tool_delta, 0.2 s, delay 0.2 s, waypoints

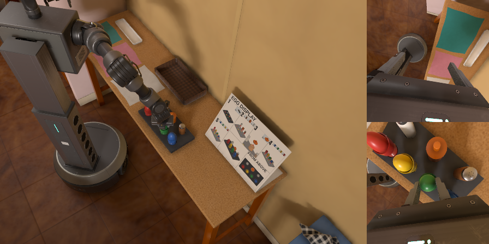R -94 1399 969, 2 94 34, 100 0 -5, 38. L -720 1136 1626, 0 100 0, 83 0 56, 110. Camera 1486, 1 82 58, 100 -1 0

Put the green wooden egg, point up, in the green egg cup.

R498499506500500500498 L500500500500500499500
